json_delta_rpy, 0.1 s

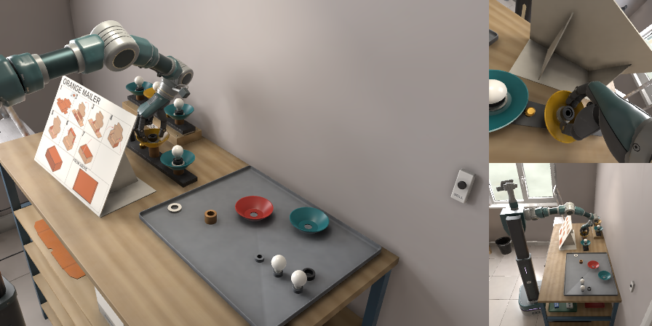R 96 -680 98, 0 0 -100, 43 90 0, 38, tips 15 20 124, 24 73 125, 6 73 125, -10 41 66, -21 39 59. Base. Camera -927 173 787, 51 -68 -52, -79 -62 3

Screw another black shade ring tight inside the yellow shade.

{"arm": {"position": {"x": 0.0, "y": 0.4, "z": 0.0}, "rotation": {"roll": -0.1, "pitch": 0.2, "yaw": 11.1}}}
